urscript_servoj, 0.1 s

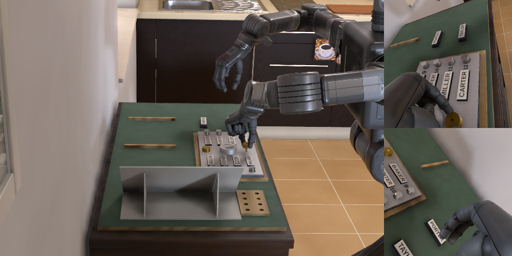R joints 95 83 -90 127 78 -57 23, 405 -295 144, 0 0 -100, 91 42 0, 25, tips 15 26 124, 23 66 125, 6 66 126, -10 40 66, -21 39 59. L joints 98 33 -112 117 73 -34 35, 372 -13 61, -15 -9 -99, -50 86 0, 9, tips 15 -30 124, 16 -63 125, 7 -45 62, -10 -43 56, -22 -42 51. Torso joints 283. Base. Camera 607 1761 804, -4 -93 -37, -100 3 3
servoj([1.6509, 1.4467, -1.5747, 2.2094, 1.3546, -0.9869, 0.3945]) # right
rq_move(189) # right
set_thumb([0.015, 0.026, 0.124]) # right
set_index([0.023, 0.066, 0.125]) # right
set_middle([0.006, 0.066, 0.126]) # right
set_ring([-0.010, 0.040, 0.066]) # right
set_little([-0.021, 0.039, 0.059]) # right
servoj([1.7074, 0.5719, -1.9492, 2.0338, 1.2732, -0.5947, 0.6140]) # left
rq_move(230) # left
set_thumb([0.015, -0.030, 0.124]) # left
set_index([0.016, -0.063, 0.125]) # left
set_middle([0.007, -0.045, 0.062]) # left
set_ring([-0.010, -0.043, 0.056]) # left
set_little([-0.022, -0.042, 0.051]) # left
set_torso([0.283])
set_base([0.000, 0.000, 0.0000])

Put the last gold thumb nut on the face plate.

rq_move(190) # right
set_thumb([0.015, 0.027, 0.124]) # right
set_index([0.024, 0.066, 0.125]) # right
servoj([1.6919, 0.5698, -1.9533, 2.0281, 1.2541, -0.5892, 0.6182]) # left
rq_move(255) # left
set_thumb([0.016, -0.042, 0.121]) # left
set_index([0.017, -0.051, 0.122]) # left
set_middle([0.007, -0.045, 0.063]) # left
set_ring([-0.010, -0.044, 0.055]) # left
set_little([-0.021, -0.041, 0.052]) # left
set_base([0.000, 0.000, 0.0002])
